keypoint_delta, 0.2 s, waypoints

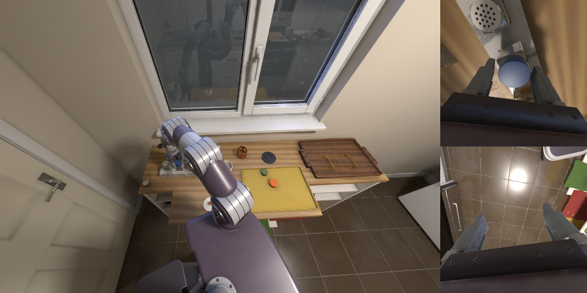R 472 681 -415, 0 100 0, -40 0 92, 94. L -272 807 507, 0 100 1, 54 -1 84, 62. Base. Head 67 52. Camera 1764, 0 78 62, 100 0 0

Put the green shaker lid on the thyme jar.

R500500500 L500500499501500501501500501 B500500500 E499500
